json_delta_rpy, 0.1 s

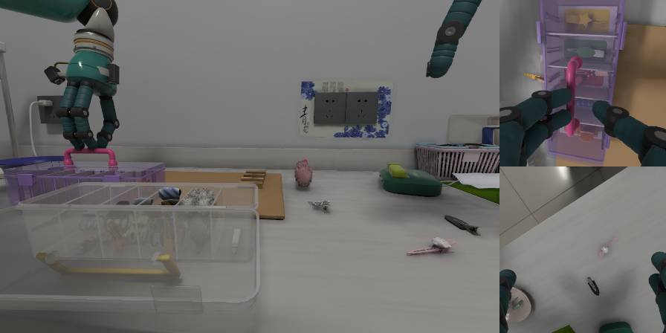R 438 -33 943, 0 0 -100, 0 100 0, 126, tips 0 -75 146, 12 74 147, -12 74 147. L 355 514 856, -15 -9 -98, 85 49 -17, 19, tips 0 18 146, 12 -18 147, -12 -18 147. Base. Head 34 10. Camera 163 52 885, 81 56 -17, 56 -83 0

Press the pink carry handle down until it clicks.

{"left": {"position": {"x": 0.5, "y": 0.2, "z": -2.3}, "grip": 0.14}}
